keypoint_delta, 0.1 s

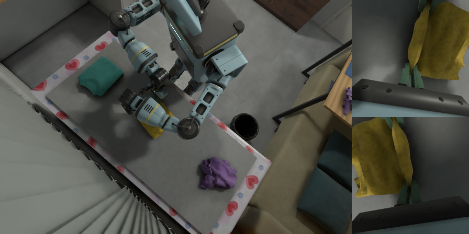R 48 1040 420, -1 98 -17, -66 12 74, 7. L -55 1038 332, 17 99 -2, 65 -13 -75, 7. Base. Camera 1086, 15 95 29, 99 -16 0

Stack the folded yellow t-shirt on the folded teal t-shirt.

R503466496497502506503500500 L504462495495502506500500499 B500500500
